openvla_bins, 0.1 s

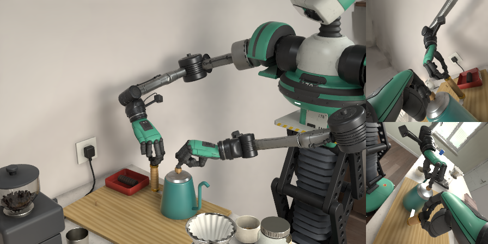R -97 122 1467, 1 92 38, 60 30 -74, 16, tips 14 32 123, 24 63 125, 7 63 124, -10 40 61, -21 40 55. L -8 138 1398, -64 70 32, 77 61 18, 0, tips 21 -44 80, 17 -51 125, 6 -44 75, -10 -40 66, -22 -39 60. Base. Camera 811, -1 -93 -37

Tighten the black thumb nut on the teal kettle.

128 128 128 129 166 142 5 128 126 129 128 128 128 128 129 128 128 128 128 128 128 128 128 128 128 128 128 128 0 128 128 128 128 128 128 128 128 128 128 128 128 128 128 128 128 128 128
